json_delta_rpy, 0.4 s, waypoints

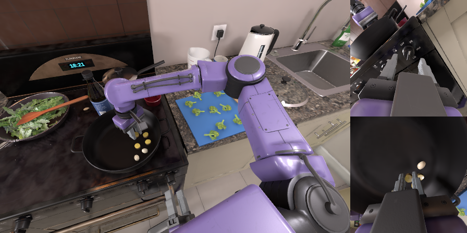R 480 -35 957, -1 0 -100, 47 -89 0, 20. L 238 -89 848, 99 -17 0, -11 -63 -77, 56. Base. Head -26 50. Camera 120 -33 1445, 58 -28 -77, -44 -90 0

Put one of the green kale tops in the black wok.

{"right": {"position": {"x": -0.1, "y": 7.7, "z": -18.6}, "rotation": {"roll": 0.4, "pitch": -0.3, "yaw": 1.7}, "grip": 0.33}, "left": {"position": {"x": -0.2, "y": -0.2, "z": -0.1}}, "base": {"forward": 0.1, "left": 0.0, "turn_left": 0.0}, "head": {"pan": 0.1, "tilt": 0.0}}
